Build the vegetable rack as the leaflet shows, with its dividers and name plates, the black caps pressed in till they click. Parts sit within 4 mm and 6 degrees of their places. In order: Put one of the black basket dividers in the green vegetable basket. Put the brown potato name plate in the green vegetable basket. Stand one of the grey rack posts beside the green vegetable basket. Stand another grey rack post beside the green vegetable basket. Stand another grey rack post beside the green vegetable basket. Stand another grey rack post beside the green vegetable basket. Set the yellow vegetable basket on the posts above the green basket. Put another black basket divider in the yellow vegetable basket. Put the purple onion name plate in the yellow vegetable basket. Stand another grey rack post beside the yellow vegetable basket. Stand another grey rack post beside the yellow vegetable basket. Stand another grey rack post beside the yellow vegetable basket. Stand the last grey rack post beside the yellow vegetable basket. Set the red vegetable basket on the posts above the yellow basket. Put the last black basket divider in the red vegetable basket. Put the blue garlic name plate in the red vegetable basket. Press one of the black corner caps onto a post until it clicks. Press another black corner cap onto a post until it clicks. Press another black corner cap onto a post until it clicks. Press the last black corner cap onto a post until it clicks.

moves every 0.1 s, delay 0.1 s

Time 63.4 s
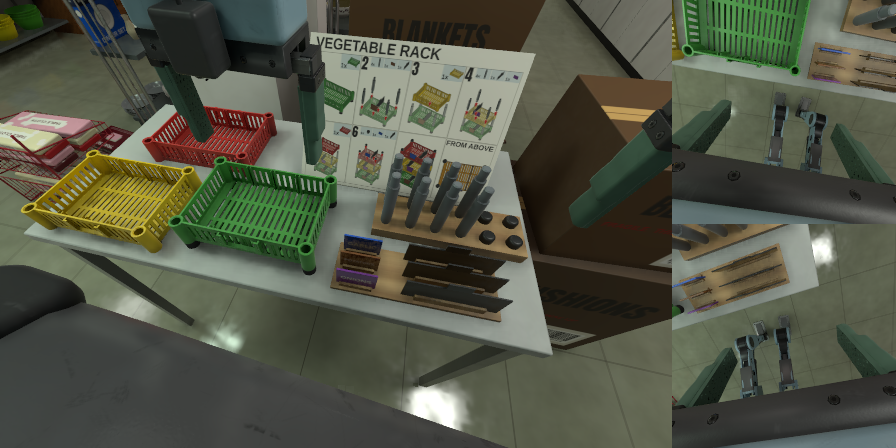C554 R565541277501600500596499472110e627504234 L484541305501600500596499472110e408503304 E516554

hold
R500498500 L500498500e501504503
R500492500e501504506 L500492500e504509508
R500485500e501504510 L500486500501500500500e506508510
R500480500e500497508 L500480500e507502508
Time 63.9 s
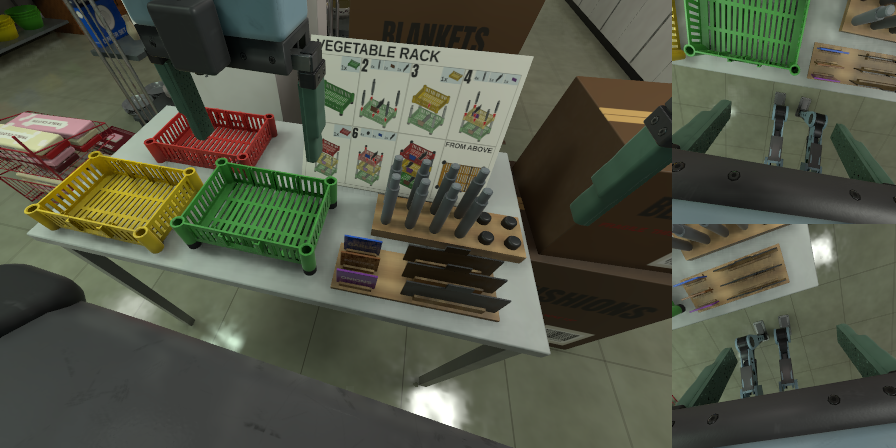C554 R565541278501600500596499472110e627506236 L484540305501600500596499472110e409507306 E516554

R500475499501500500500e498491507 L500474500e509498507
R500472499e497489506 L500471499e509494505
R500476500e497487504 L500476500e506491503
R500479500e497486503 L500479500e505490501
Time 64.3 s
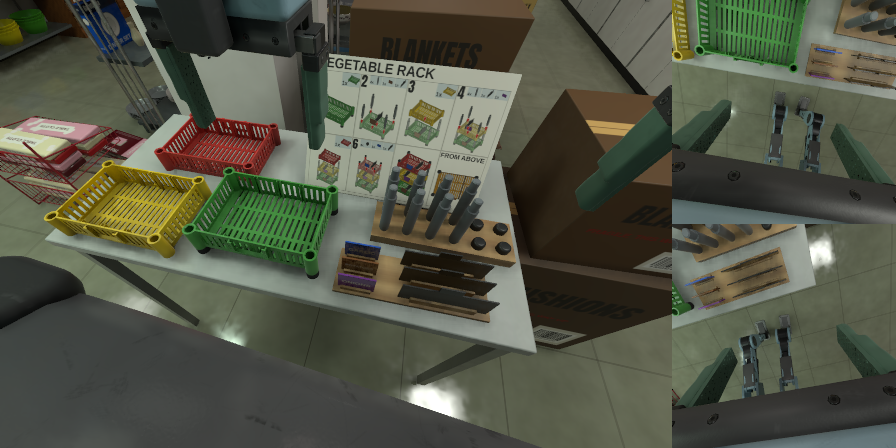C554 R566539280500600501596500472110e627513241 L485538308501600501596499472110e413516311 E516554

R500481500e498486501 L500481500501500500500e504489500
R500483499e498487501 L500483500e503489500
R500480499e498484500 L500480499e503487499
R500477500e497482500 L500477500e503485498
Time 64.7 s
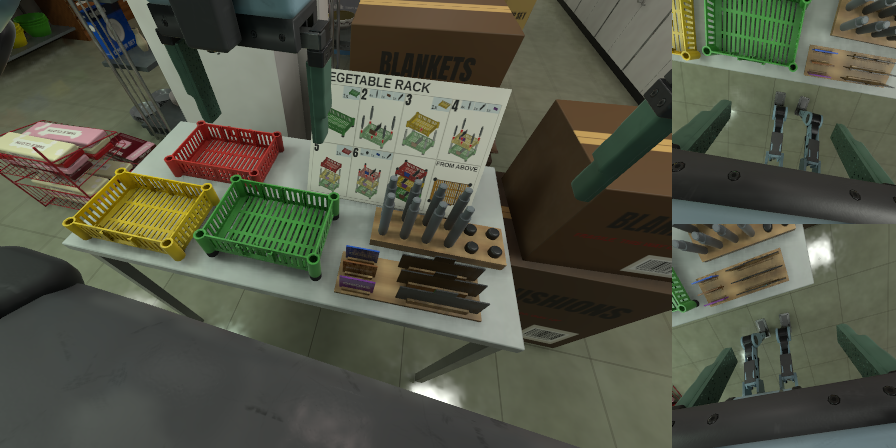C554 R567540283501600501596500472110e627516245 L486539310501600502596499472110e416520314 E516554

R500477500500500499500e496482500 L500477500e502483496
R500480500e497484499 L500480500e500481495
R500481500500500500500e497485498 L500481500e500481494
R500483500e497487498 L500483500e499482494
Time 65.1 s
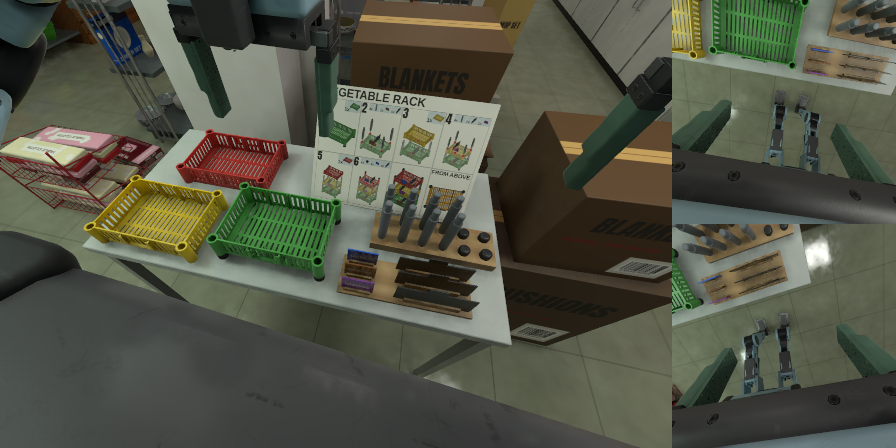C554 R568541287501600501596499472110e627519250 L487540315501600502596499472110e418524318 E516554

R501489501499500500500e497492499 L500489501499500500500e499486494
R501497502e497498500 L500497502e498492495
R500501502499500500500e498501501 L501501502499500500500
Re500503501
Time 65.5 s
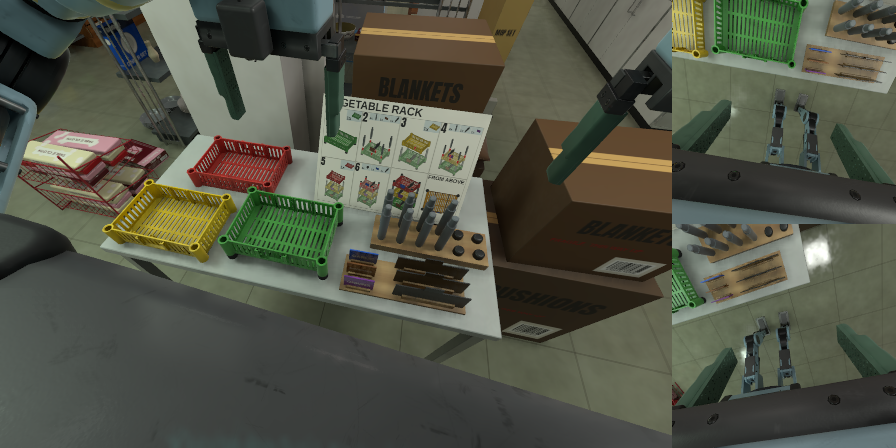C554 R570546293501600500596499472110e627524254 L489545321501600501596499472110e419526320 E517554

hold
hold
hold
R500499500 B501501500
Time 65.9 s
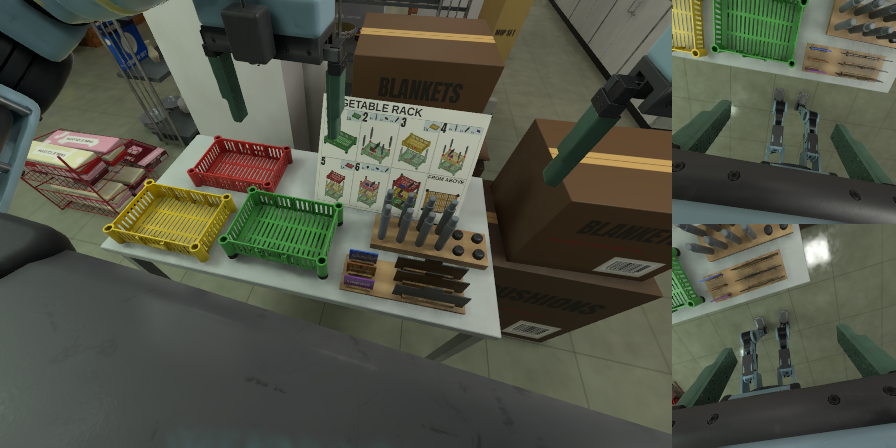C554 R570546293501600500596499472110e627525254 L489546321501600500596499472110e419526320 E516554

B502504501
B504509502
B506514503
B508519504
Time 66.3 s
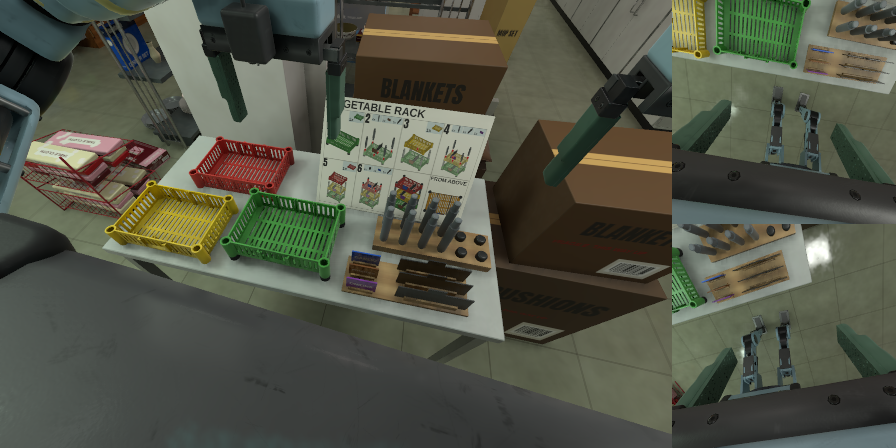C554 R570546293501600500596499472110e627525254 L489545321501600500596499472110e419526320 E516554

L498500501 B510523504
B511526505
B512529506
B514531506
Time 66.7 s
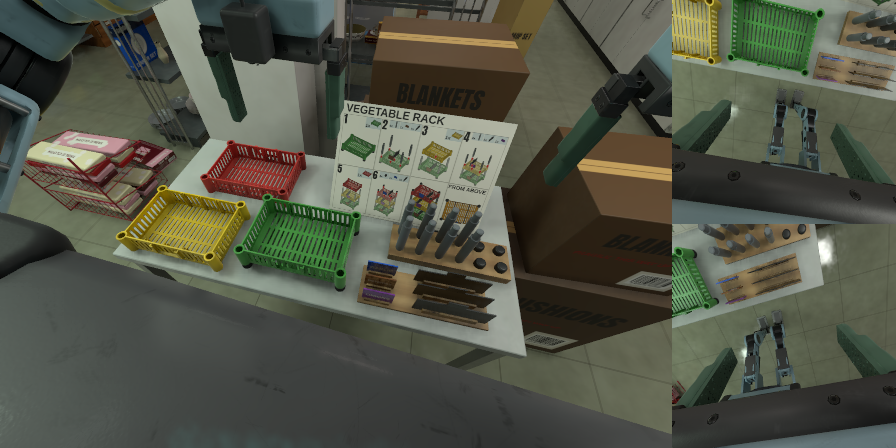C554 R570546293501600500596499472110e627525254 L489545321501600500596499472110e419526320 E516554

B515534506
B516536507
B516537508
B516538508
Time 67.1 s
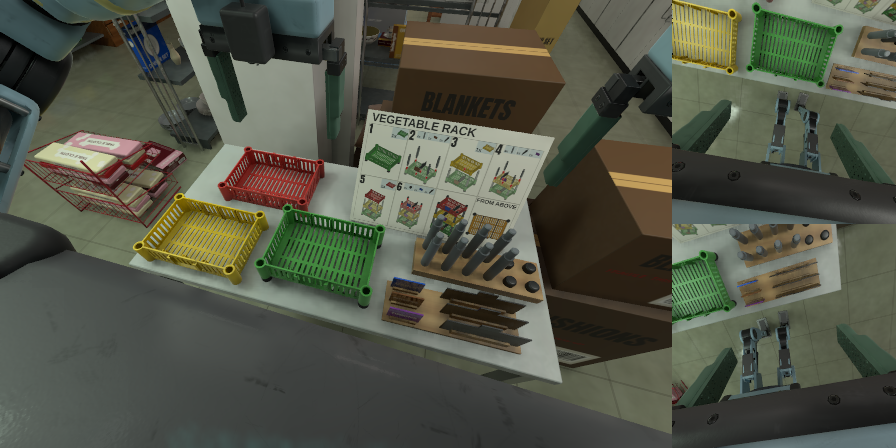C554 R570546293501600500596499472110e629525252 L489545321501600500596499472110e421526319 E516554

B516538508
B516538507
B516537507
B516535507
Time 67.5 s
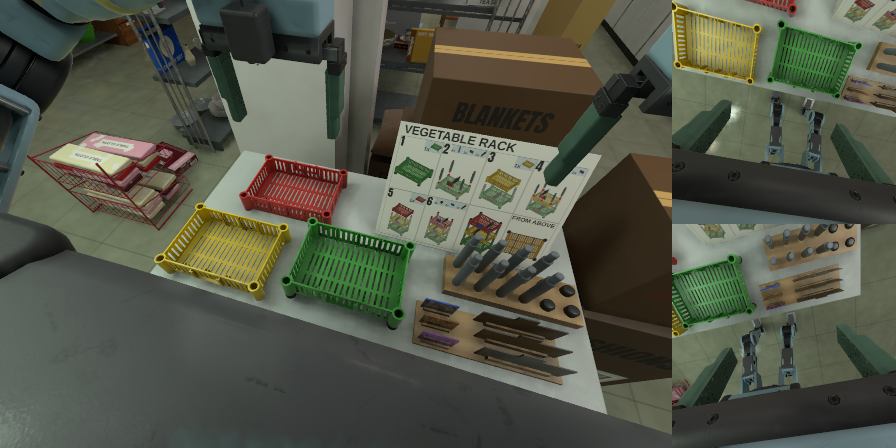C554 R570546293501600500596499472110e627525254 L489545321501600500596499472110e419526320 E516554

B515533507
B513530506
B511527505
B510524505
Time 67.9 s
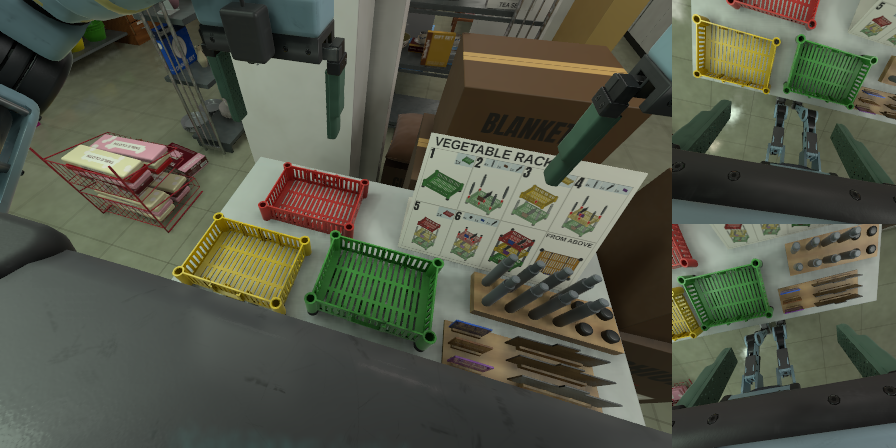C554 R570546293501600500596499472110e628525253 L489545321501600500596499472110e420526319 E517554

B509520504
B507516503
B505511502
B503507502
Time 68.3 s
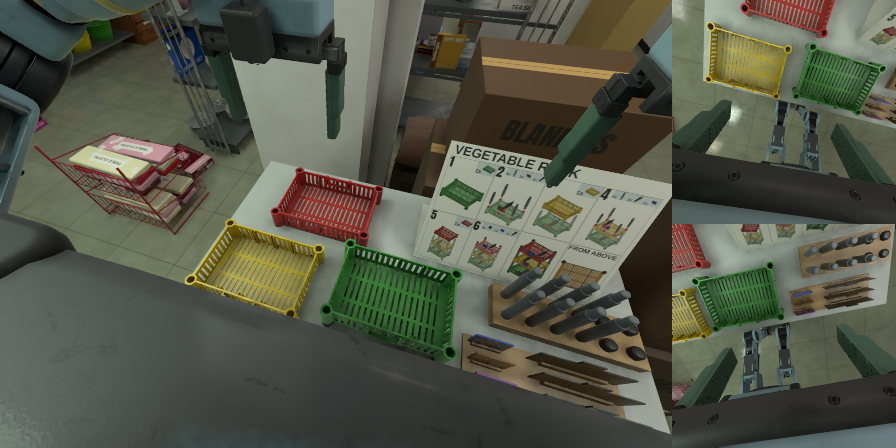C554 R570546293501600500596499472110e628524253 L489545321501600500596499472110e420526319 E517554

hold
hold
hold
hold
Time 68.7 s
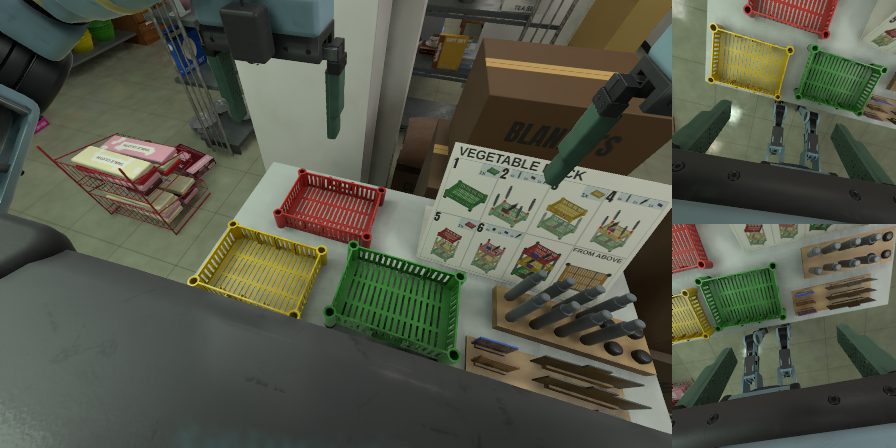C554 R570546293501600500596499472110e627525254 L489545321501600500596499472110e419526320 E516554

hold
hold
E490494
E466480
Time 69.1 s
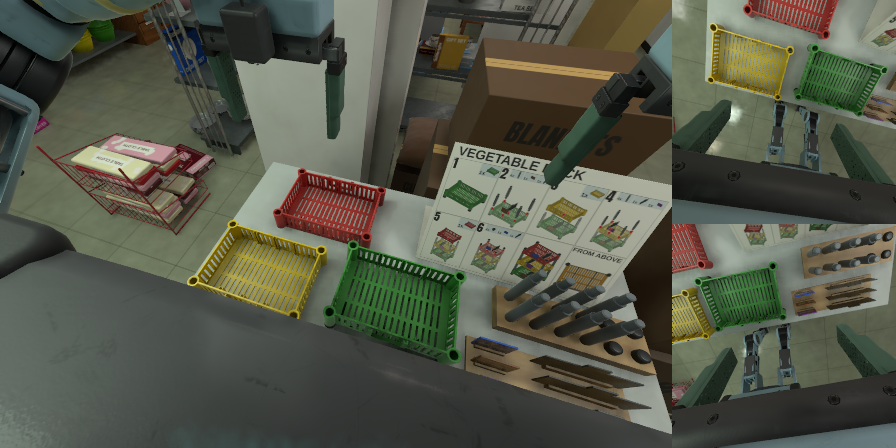C554 R570546293501600500596499472110e627525254 L489545321501600500596499472110e419526320 E516554

E436462
E417451
E418451
E441465
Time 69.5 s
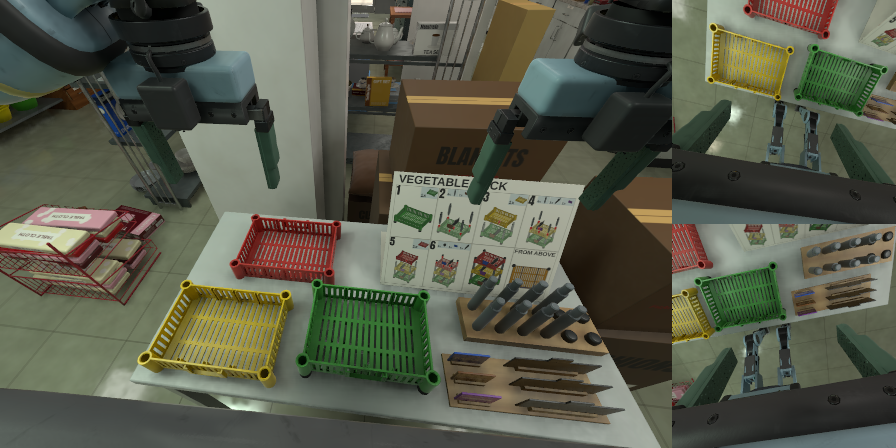C544 R548550308501600500600499502110e614528287 L462549310501600501600499502110e396530288 E499544

hold
hold
hold
hold
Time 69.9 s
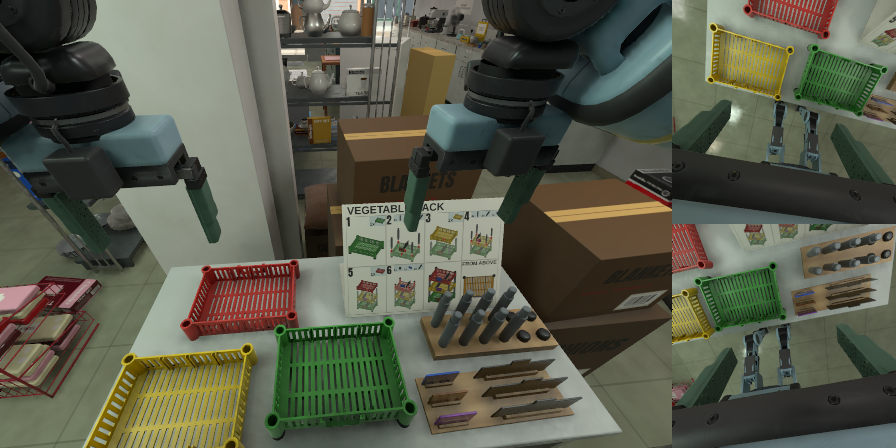C540 R539551311501600500599499513110e607530298 L454550304501600501599499513110e390531275 E493540

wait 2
R504506499500504500460e508498495 L493507498500500500460e492499493
R510514497500508500460e516496489 L484516496500500500460e482499484
R515522494500512500460e524496483 L475525494500500500460e473497474
R519528493500515500460e528496479 L469532493500501500460e468497466
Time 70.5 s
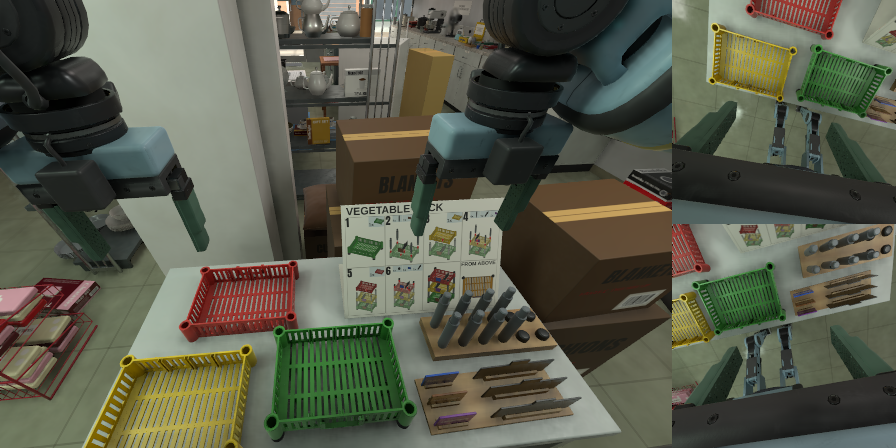C540 R542555310501600500600499505083e613529295 L449555303501600501599499513084e383531269 E493540

R522531493500518500460e529500478 L465536492499501500460e468501463
R523532493500519500461e527508479 L464536491499501500469e472507465
R523532493500518500500 L464537492
R523532493500518500500 L464537492
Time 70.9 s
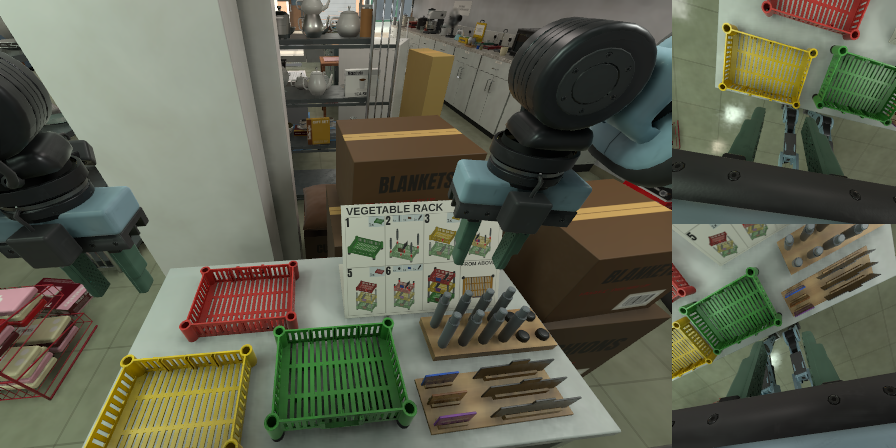C540 R550567308501600500598499482032e622530288 L436569300501600500599499512034e373532257 E493540

R522532493500518500500 L464538492
R522533492500518500500 L464537492500501500500
R523533492500518500500 L464537492
R523532493500518500500 L464536492
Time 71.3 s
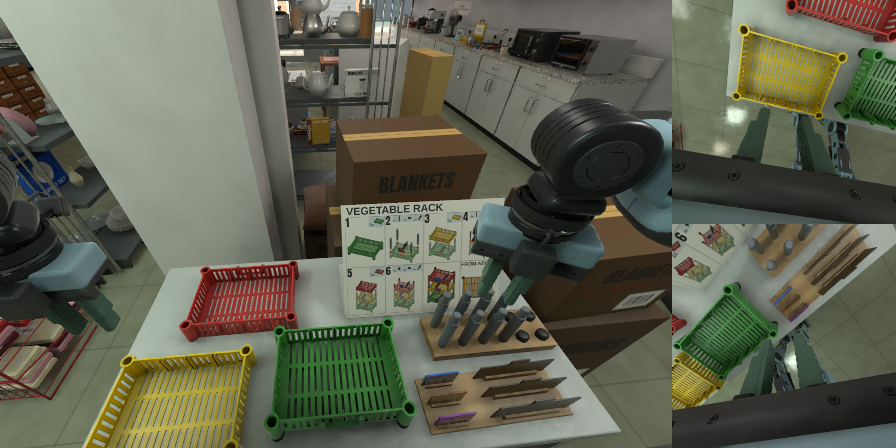C540 R560581304501600500590499457022e632537279 L420585297501600500599499511032e365541243 E493540

R523532493500518500500 L464536492
R523532493500518500500 L465537492
R523532493500518500500 L467538493500501500500
R523533493500518500500 L471537494
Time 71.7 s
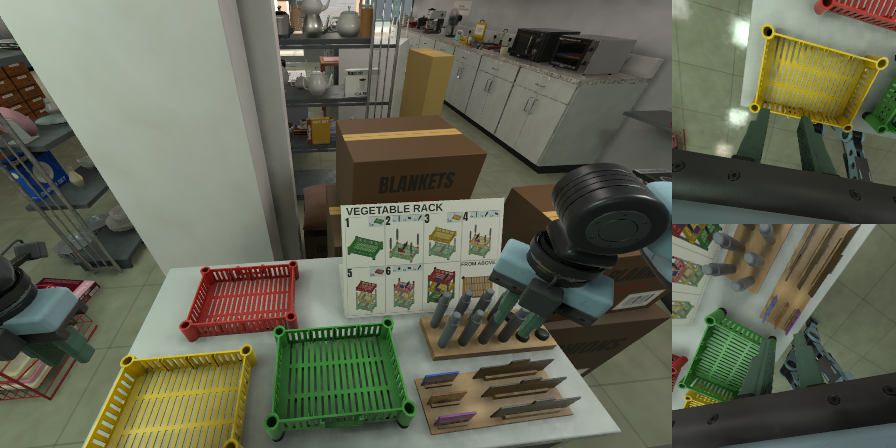C540 R571597301500600500573500432022e641544265 L403603293501600500599499510032e360547227 E493540

R523533493500518500500 L480532495
R523532492501518500500 L489523497
R523532493501518499500 L495512499
R523533493500518499500
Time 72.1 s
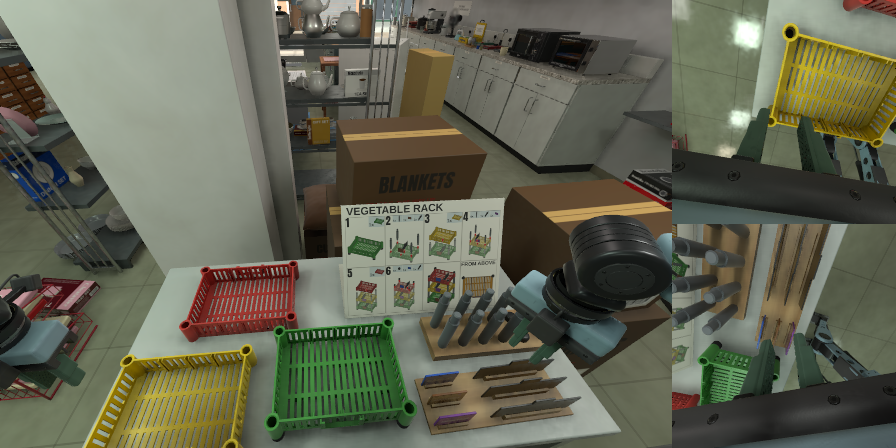C540 R579609298500600500555500416022e645547257 L395615291501600500600499510032e359549223 E493540

R523533493500518500500
R523533492500518500500
R523535492500518500500
R521536494501516500500 L500500500
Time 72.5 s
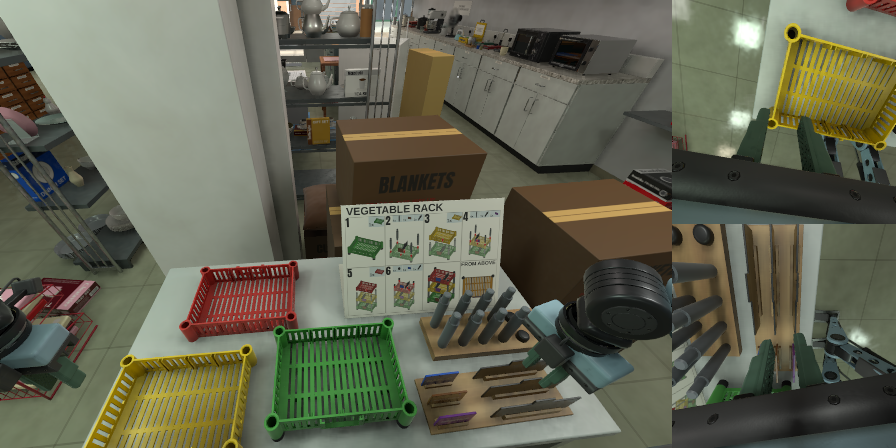C540 R589623295500600500530499405022e647548248 L395616291500600500600500510032e359549223 E493540

R515532496501512500500
R509524497500507500500
R504512499
R501504500
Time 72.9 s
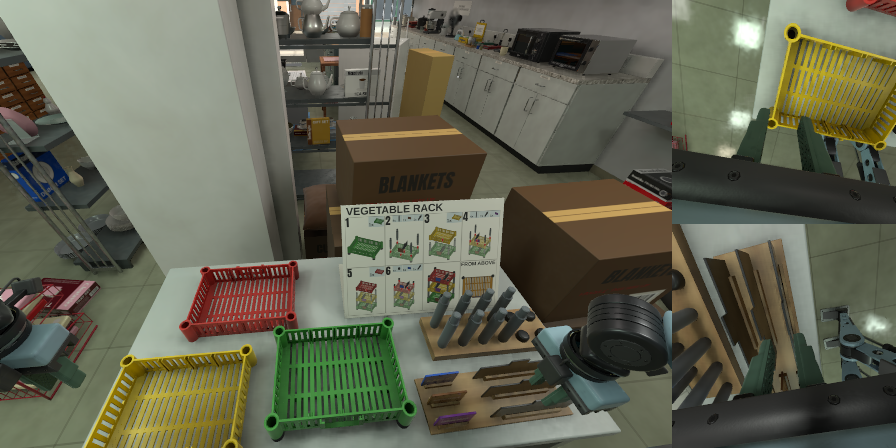C540 R596637292500600500512500401022e648549246 L395616291500600500600500510032e359549223 E493540

R499500500
hold
R499500499
R495503497
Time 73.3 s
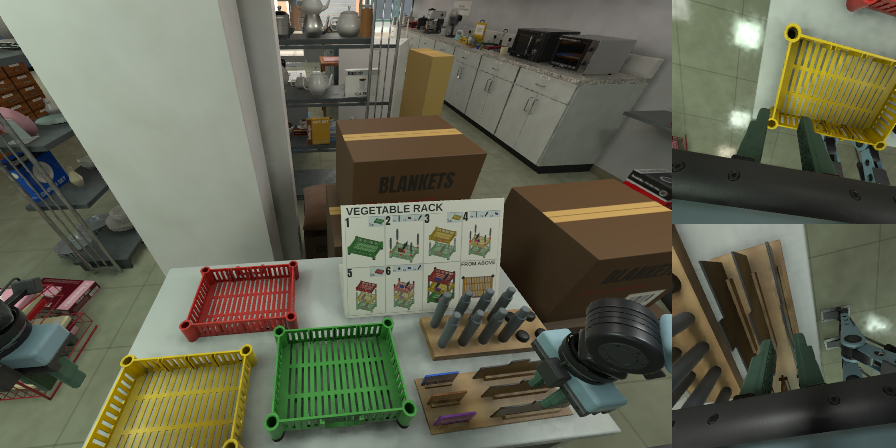C540 R596638292500600500512500401022e648550246 L395616291500600500600500510032e359549223 E493540

R491507495
R491513496501500500500
R494520497
R497525498
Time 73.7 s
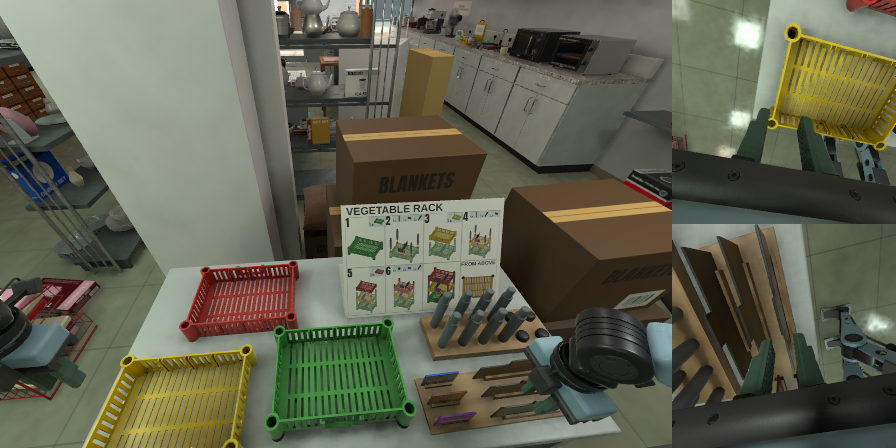C540 R593642291500600501512501401022e647551248 L395616291500600500600500510032e359549223 E493540

R499526499
R500521501
R500514501
R500507500
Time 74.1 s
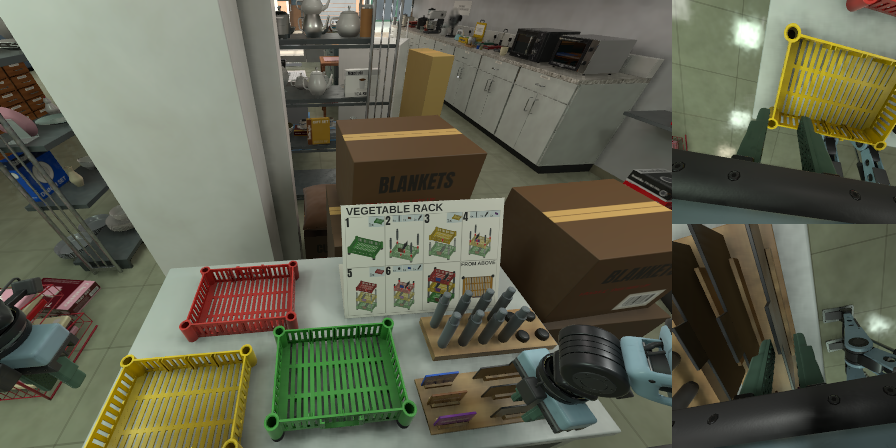C540 R592652290500600500512501401022e646555252 L395616291500600500600500510032e359549223 E493540

hold
hold
hold
R501500500500500500478
hold
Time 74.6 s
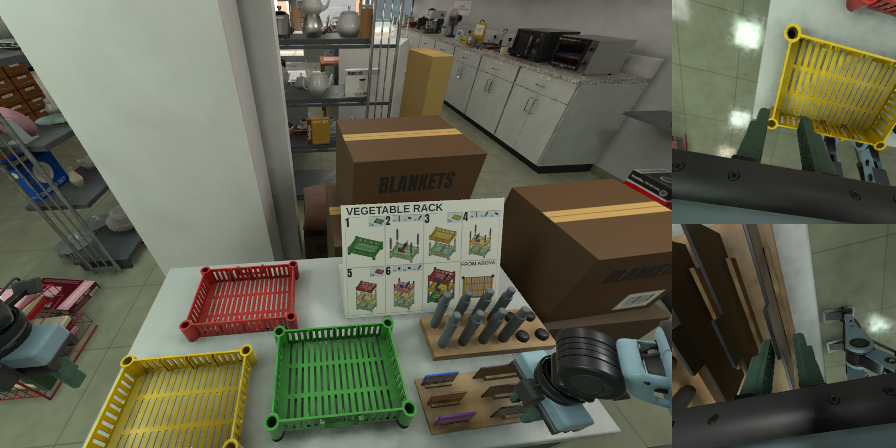C540 R592653290500600501512501401014e645555253 L395616291500600500600500510032e359549223 E493540

hold
hold
R500494500
R500483500
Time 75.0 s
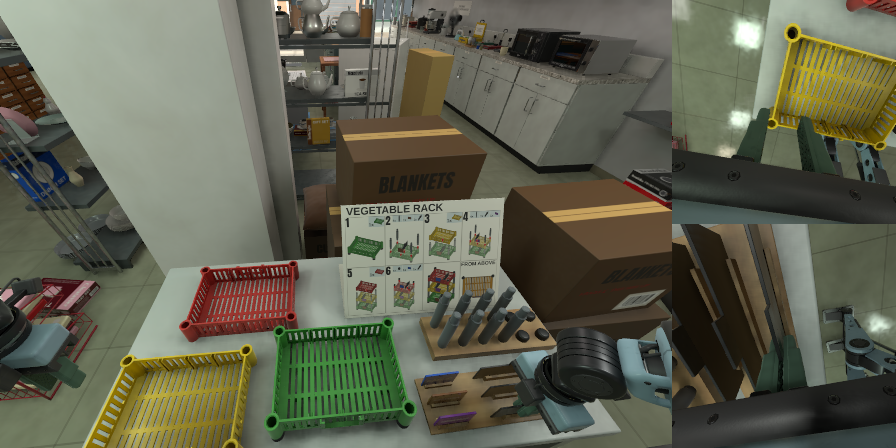C540 R593652290500600500512501401002e646555253 L395616291500600500600500510032e359549223 E493540

R497469500500498500500
R492456502500496500500
R486454503500493500500
R481460505500490499500
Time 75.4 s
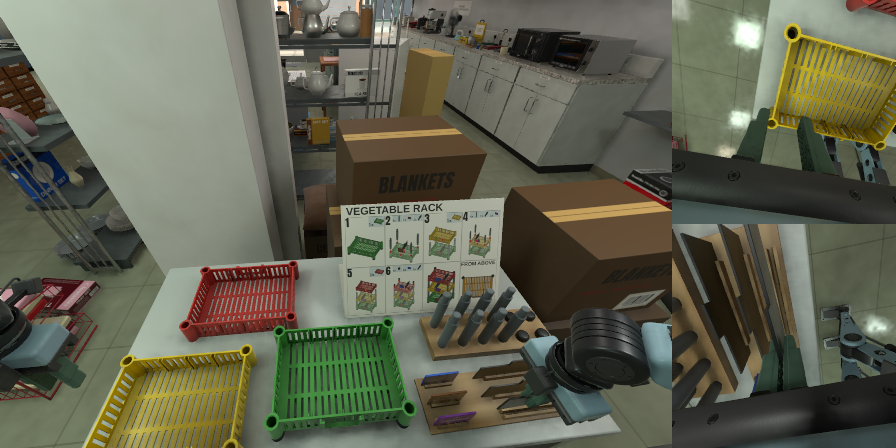C540 R590638291500600501516501401002e647552249 L395616291500600500600500510032e359549223 E493540

R477471507500488499500
R476480507500488499500e493500523
R473483507500486499500e491498528
R468481507501483500500
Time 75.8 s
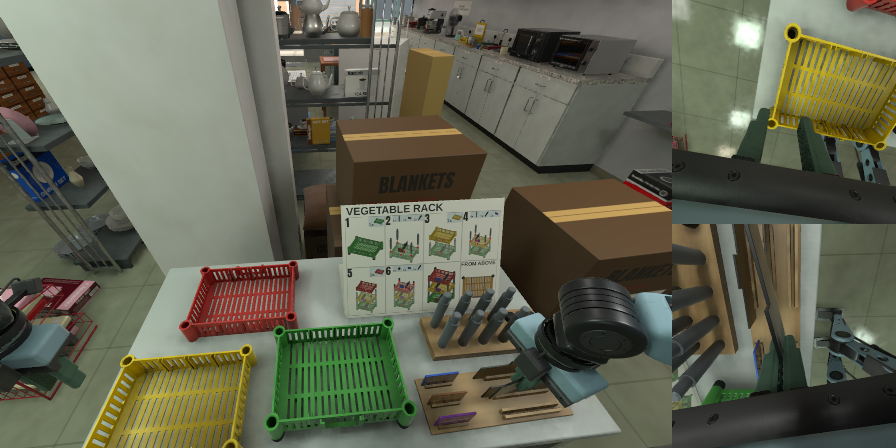C540 R581626293501600502533501406002e645551254 L395616291500600500600500510032e359549223 E493540

R464480507501481500500
R462480507500481499500
R462479507501481499500
R462479506501481499500
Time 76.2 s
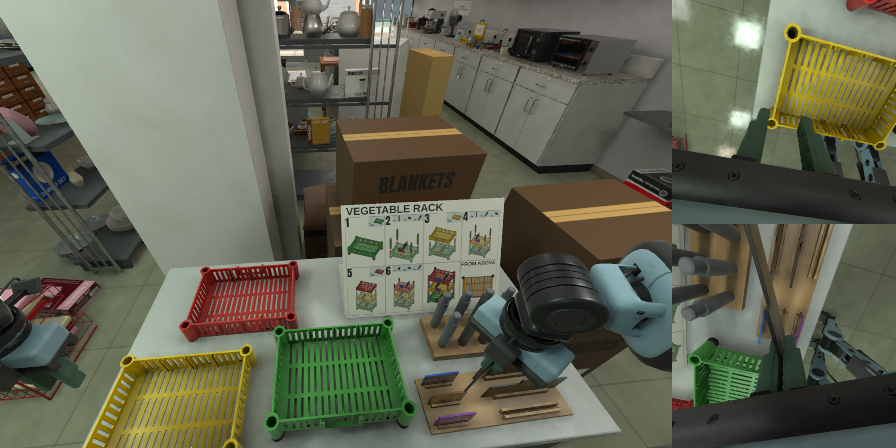C540 R565617297502600503558501418002e639550269 L395616291500600500600500510032e359549223 E493540

R463481505501481499500
R464484504500482500500
R465491504500483500500e471495530
R466500503501483499500
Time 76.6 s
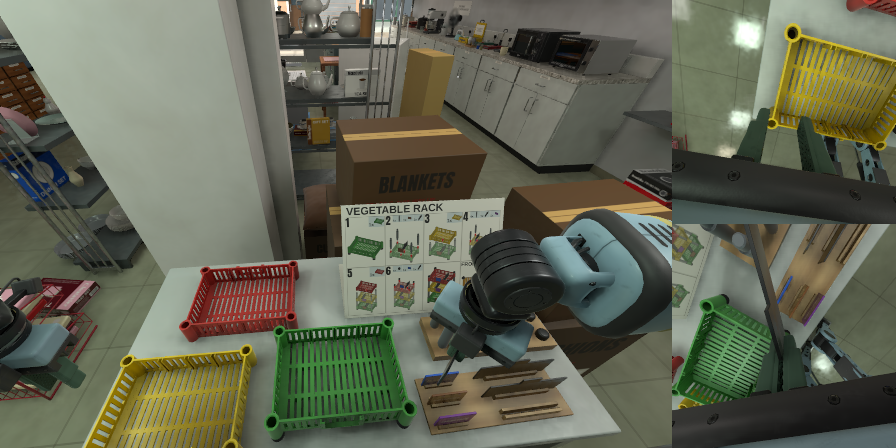C540 R550610299501600504578502437002e627549285 L395616291500600500600500510032e359549223 E493540

R466509503501482499500
R464514503501482500500
R463516502501482500500
R462517502501481499500
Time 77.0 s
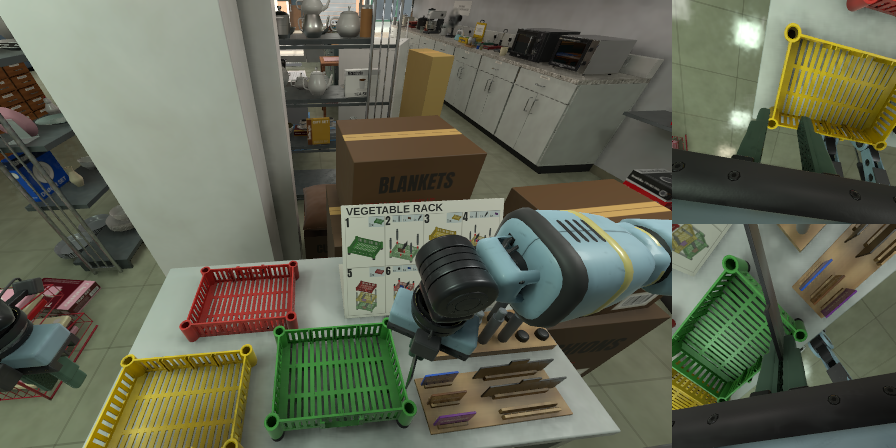C540 R535614300501600506592501460002e613551297 L395616291500600500600500510032e359549223 E493540

R462517502501481499500e461507520
R462517502501481500500e462506517
R463519502501481500500
R463522501501481500500
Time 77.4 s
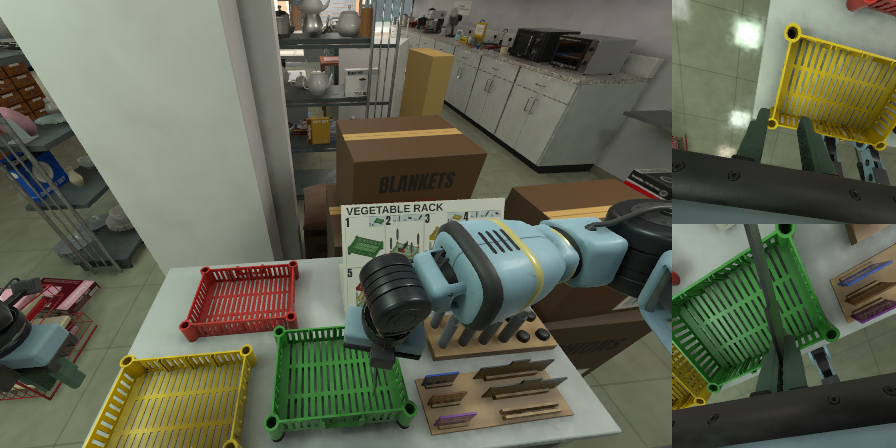C540 R518621300500600508599501488002e596554305 L395615291500600500600500510032e359549223 E493540

R470524501501484499500
R480523501501490500500
R490517501501495500500
R497508500
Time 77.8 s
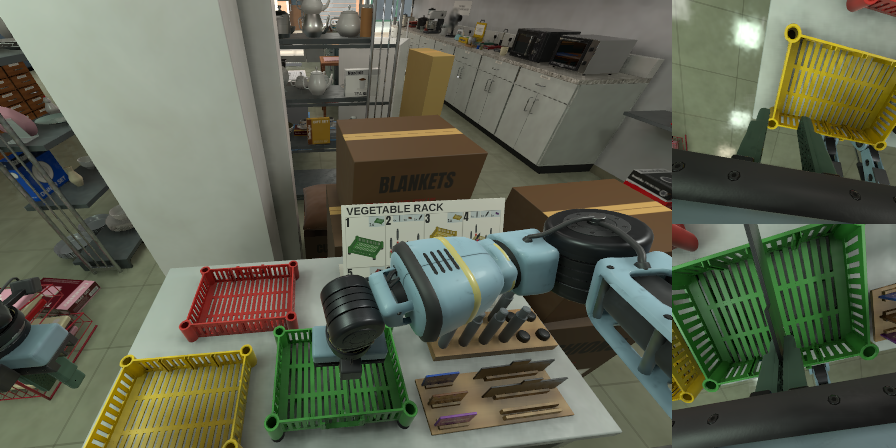C540 R507632301500600509600499509002e582561308 L395615291500600500600500510032e359549223 E493540

hold
hold
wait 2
R495499495499499501500
R491498491
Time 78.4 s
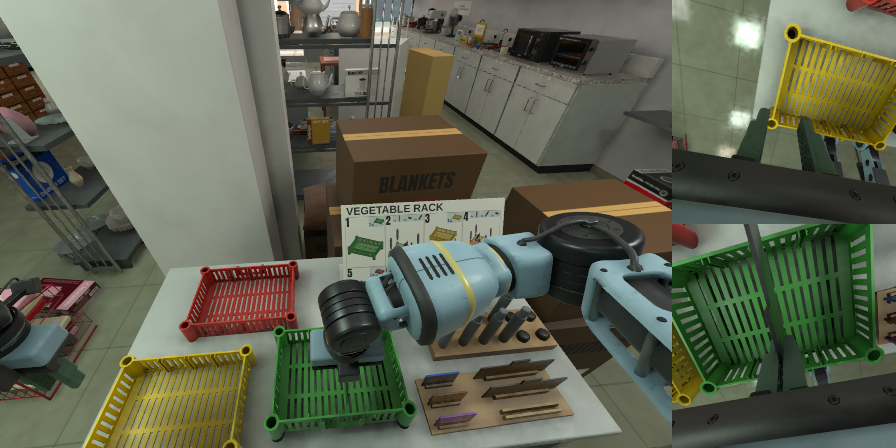C540 R507632300500600509600500509002e582561308 L395615291500600500600500510032e359549223 E493540

R492499493499499500500
hold
R500500500
hold
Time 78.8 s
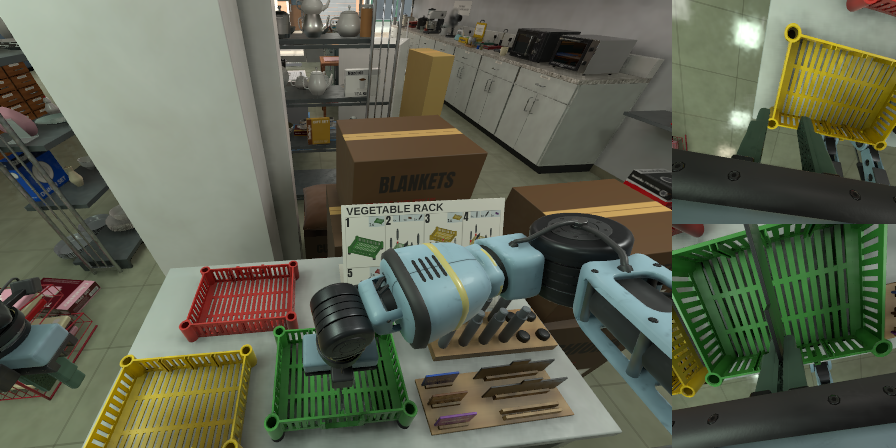C540 R504632298499600508599500510002e579562308 L395615291500600500600500510032e359549223 E493540

hold
hold
R500501500
R500503500500501500500
R500505500
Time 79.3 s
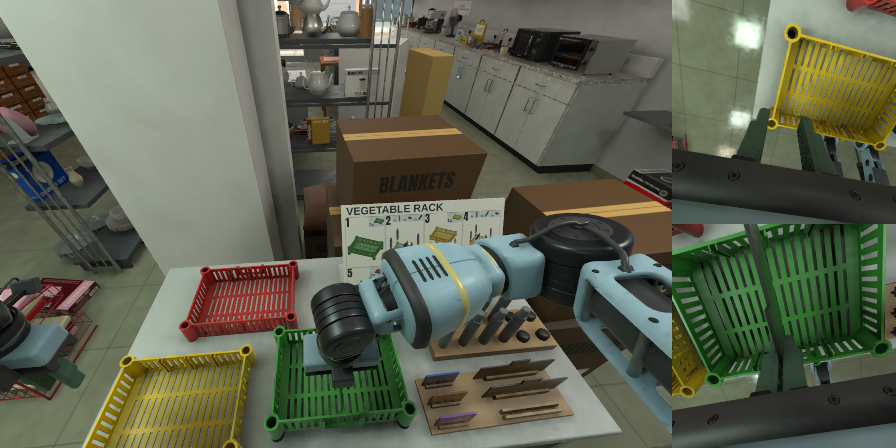C540 R504632298499600508600500510002e579562308 L395615291500600500600500510032e359549223 E493540

R500505500
R500505500
R500505500
R500504499e499499500
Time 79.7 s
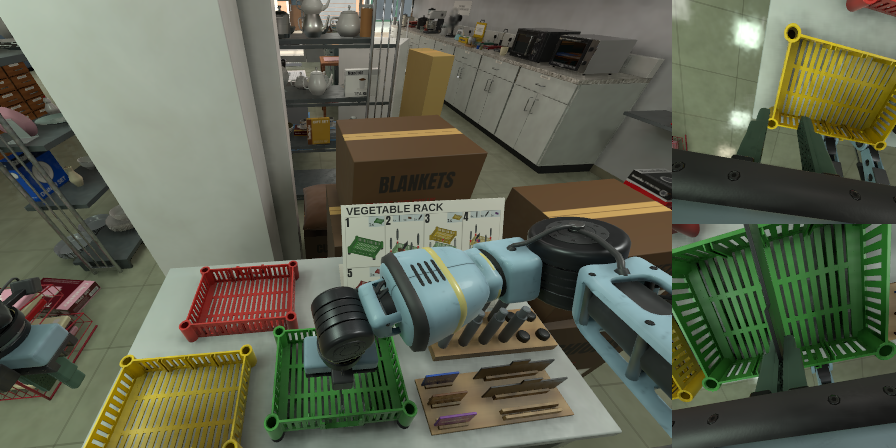C540 R504635298499600508600500509002e579564308 L395615291500600500600500510032e359549223 E493540

R500504498
R500503498
R500504498498500500500
R500503499497500500500
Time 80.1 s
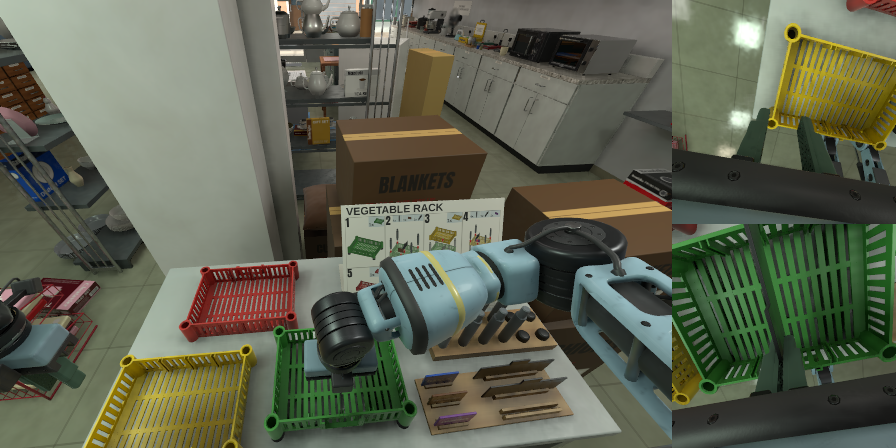C540 R504636298499600507600500509002e579564308 L395616291500600500600500510032e359549223 E493540

R500503500496500500500
R500504501496500500500
R500504501496500500500
R500504501497500500500
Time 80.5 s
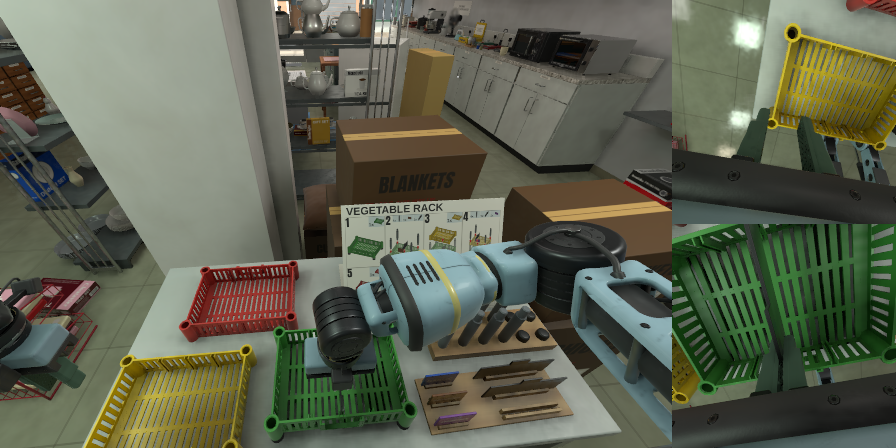C540 R504638298499600502600501509002e579565307 L395616291500600500600500510032e359549223 E493540

R500505501498500499500
R500506501
R500505501499500500500
R500505501
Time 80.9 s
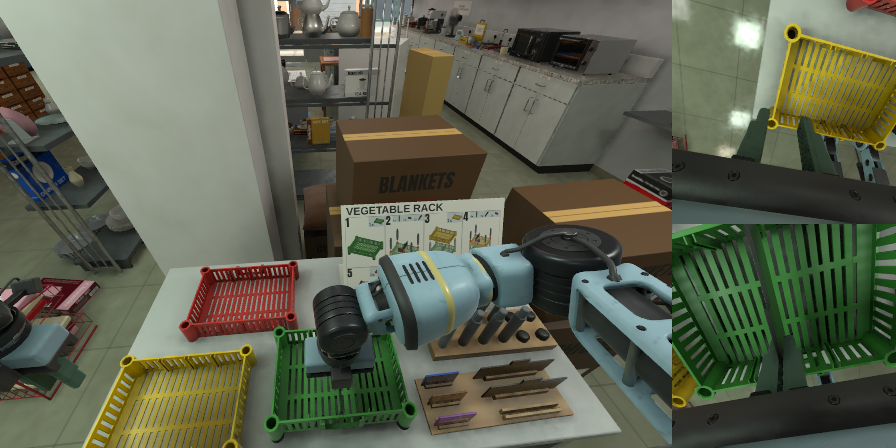C540 R504640298500600499600500509002e579566307 L395616291500600500600500510032e359549223 E493540

R500505500
R500505500
R500505500
R500505500
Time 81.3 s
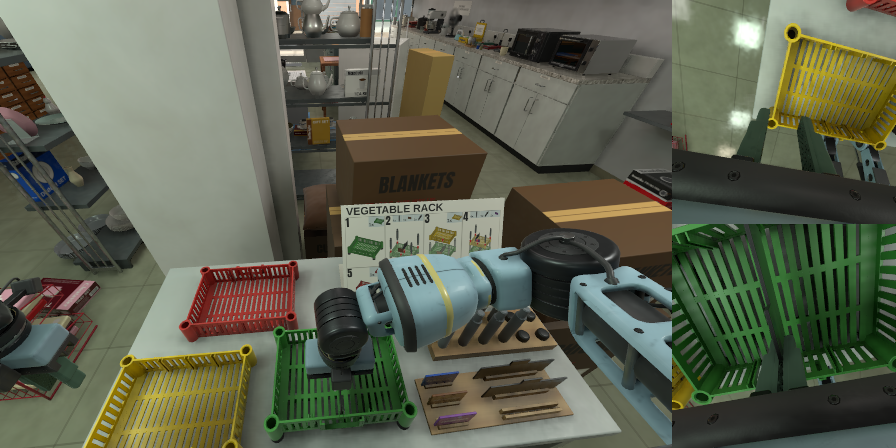C540 R504642298500600498600500509002e579567307 L395616291500600500600500510032e359549223 E493540

R500505500
R500505500
R500505501
R500505501
